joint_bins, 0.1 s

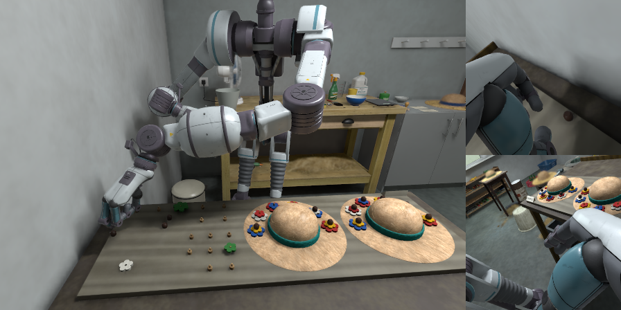R joints -9 48 3 136 103 -85 -5, 223 -175 202, -69 37 -62, 50 86 -5, 119, tips 21 -14 152, 30 130 154, 6 130 155. L joints 77 4 -91 73 31 -62 81, 753 -245 71, 2 -13 -99, -100 7 -3, 13, tips 24 -35 133, 26 -82 135, 9 -55 92. Torso joints 550. Base. Camera 1189 247 541, -86 -30 -41, -32 95 -1

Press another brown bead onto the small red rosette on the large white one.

128 128 128 128 128 128 128 255 128 128 128 128 128 128 128 128 128 126 125 128 121 129 134 124 28 128 128 128 128 128 128 128 128 128 128 128 128 128
